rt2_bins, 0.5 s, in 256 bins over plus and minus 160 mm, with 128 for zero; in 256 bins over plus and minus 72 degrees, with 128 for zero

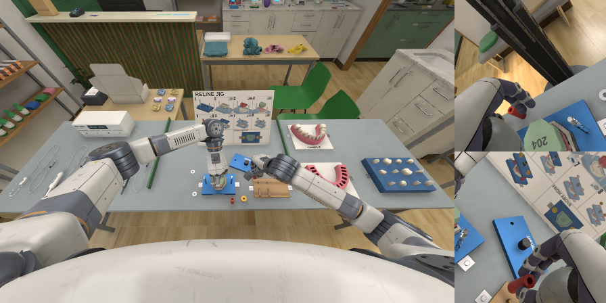R 435 -127 114, -4 -1 -100, 96 26 -4, 9, tips 15 33 124, 24 57 126, 6 56 125, -10 41 57, -21 41 52. L 426 54 102, 0 -2 -100, 99 14 0, 67, tips 15 -5 124, 24 -87 125, 7 -88 125, -10 -40 62, -21 -39 56. Base. Head 0 54. Camera 123 -1 713, 58 0 -81, 0 -100 0

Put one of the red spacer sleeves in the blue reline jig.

0 126 198 152 129 129 129 255 128 128 128 128 128 128 128 128 128 128 128 128 128 128 128 131 160 139 124 132 182 164 128 114 128 128 141 128 128 141 128 128 128 131 129 127 129 128 128 128 128 128
